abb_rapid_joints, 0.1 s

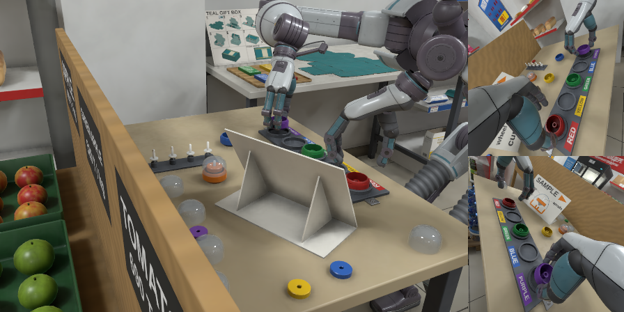R joints 129 60 -89 131 73 -61 37, 615 -107 52, 0 0 -100, 76 65 0, 49, tips 22 23 153, 30 93 154, 6 92 154. L joints 129 74 -85 129 85 -60 18, 613 231 84, 0 0 -100, -77 64 0, 68, tips 21 -14 153, 30 -101 155, 6 -102 155. Torso joints 296. Base. Camera 1214 885 477, -38 -82 -43, -91 42 1
T_ROB_R: MoveAbsJ [128.7,59.7,-89.1,131.4,72.5,-60.7,36.9], vmax, fine, tool0;
T_ROB_R: g_MoveTo 48.6;
T_ROB_R: Set_thumb [21.5,23.3,153.1];
T_ROB_R: Set_index [29.8,92.8,154.3];
T_ROB_R: Set_middle [5.8,91.8,154.3];
T_ROB_L: MoveAbsJ [129.5,74.3,-85.4,129.4,85.3,-60.4,18.4], vmax, fine, tool0;
T_ROB_L: g_MoveTo 67.7;
T_ROB_L: Set_thumb [21.3,-13.6,153.0];
T_ROB_L: Set_index [29.9,-101.4,154.6];
T_ROB_L: Set_middle [5.6,-102.0,154.6];
Set_torso [295.6];
Set_base [0.0,0.0,0.0];

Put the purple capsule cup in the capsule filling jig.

T_ROB_R: MoveAbsJ [127.9,59.7,-89.3,131.6,71.4,-60.3,37.3], vmax, fine, tool0;
T_ROB_R: g_MoveTo 33.7;
T_ROB_R: Set_thumb [22.5,37.4,151.1];
T_ROB_R: Set_index [29.3,82.5,152.6];
T_ROB_R: Set_middle [6.1,87.0,153.3];
T_ROB_L: g_MoveTo 68.0;
T_ROB_L: Set_thumb [21.5,-13.4,153.0];
T_ROB_L: Set_index [29.9,-100.9,154.6];
T_ROB_L: Set_middle [5.6,-102.8,154.8];
Set_base [-0.1,0.0,0.0];
